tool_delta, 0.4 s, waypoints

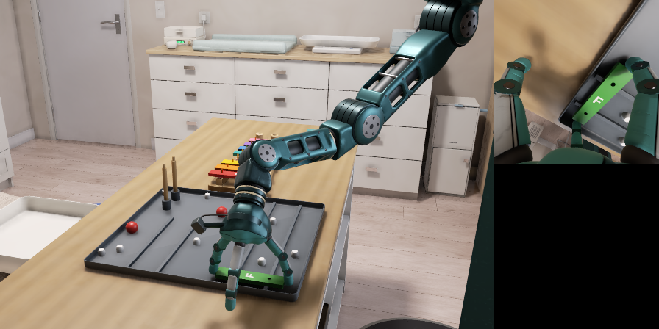R -7 555 819, -5 99 -17, 27 17 95, 148, tips 0 -84 152, 76 44 150, -78 45 149. Base. Camera 1366, 0 35 93, 100 0 0

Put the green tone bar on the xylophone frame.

R509510473500500498491t500506502i489494505m512493506 B500500500
